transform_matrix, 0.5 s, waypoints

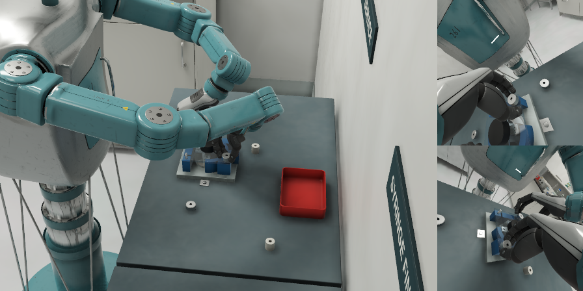R 472 -42 71, 0 0 -100, -78 62 0, 17, tips 16 31 124, 23 63 125, 6 62 125. L 370 48 70, 0 0 -100, 96 28 0, 33, tips 15 -22 124, 24 -70 125, 6 -71 125. Base. Camera 600 -1296 1062, -9 79 -61, 99 12 0
right matrix: -0.622 -0.783 0.000 0.472 -0.783 0.622 0.004 -0.042 -0.003 0.002 -1.000 0.071; gripper: 0.017; thumb: 0.016 0.031 0.124; index: 0.023 0.063 0.125; middle: 0.006 0.062 0.125
left matrix: -0.275 0.961 0.001 0.370 0.961 0.275 0.002 0.048 0.001 0.002 -1.000 0.070; gripper: 0.033; thumb: 0.015 -0.022 0.124; index: 0.024 -0.070 0.125; middle: 0.006 -0.071 0.125
base: 0.000 0.000 0.000

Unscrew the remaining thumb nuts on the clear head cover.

right matrix: -0.623 -0.782 0.000 0.473 -0.782 0.623 0.005 -0.042 -0.004 0.003 -1.000 0.071; gripper: 0.002; thumb: 0.015 0.047 0.119; index: 0.022 0.055 0.122; middle: 0.006 0.054 0.122
left matrix: -0.288 0.958 -0.001 0.374 0.958 0.288 0.003 0.044 0.003 0.000 -1.000 0.069; gripper: 0.006; thumb: 0.016 -0.033 0.123; index: 0.023 -0.064 0.125; middle: 0.006 -0.064 0.124
